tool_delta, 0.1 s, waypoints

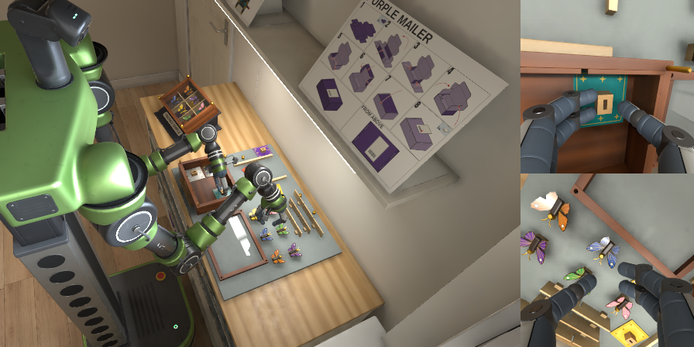R 155 1072 715, 0 100 -1, -94 0 34, 24, tips 0 -21 145, 12 20 147, -12 20 147. L -24 1134 896, 22 95 -23, 37 -30 -88, 23, tips 0 21 145, 12 -20 147, -12 -20 147. Base. Camera 1982, 8 75 66, 99 -11 0

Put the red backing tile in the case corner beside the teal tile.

R500499500500500501501t500500500i500500499m500500499 L501506500490500500501t500500499i500500500m500500500 B500500500
